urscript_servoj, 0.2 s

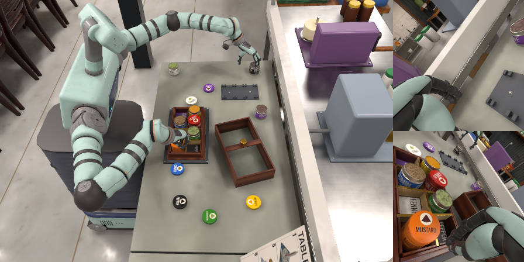R joints 61 96 -37 142 96 -64 53, 424 -206 897, 0 0 -100, 80 60 0, 0, tips 13 41 103, 20 43 105, 4 41 104. L joints 92 63 -63 70 101 -69 34, 715 274 911, 0 -1 -100, -97 26 0, 68, tips 13 1 105, 20 -80 106, 6 -79 105. Torso joints 136. Base. Camera 565 -943 1873, -6 64 -77, 100 4 -5
servoj([1.0575, 1.6740, -0.6447, 2.4838, 1.6780, -1.1210, 0.9202]) # right
rq_move(255) # right
set_thumb([0.013, 0.041, 0.103]) # right
set_index([0.020, 0.043, 0.105]) # right
set_middle([0.004, 0.041, 0.104]) # right
servoj([1.6018, 1.1038, -1.0998, 1.2283, 1.7624, -1.2122, 0.5921]) # left
rq_move(40) # left
set_thumb([0.013, 0.001, 0.105]) # left
set_index([0.020, -0.080, 0.106]) # left
set_middle([0.006, -0.079, 0.105]) # left
set_torso([0.136])
set_base([0.000, 0.000, 0.0000])

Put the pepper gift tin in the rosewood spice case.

servoj([1.0574, 1.6745, -0.6445, 2.4836, 1.6786, -1.1205, 0.9192]) # right
rq_move(253) # right
set_middle([0.005, 0.041, 0.105]) # right
servoj([1.5998, 1.0396, -1.0920, 1.0030, 1.7443, -1.1926, 0.5151]) # left
set_index([0.020, -0.079, 0.106]) # left
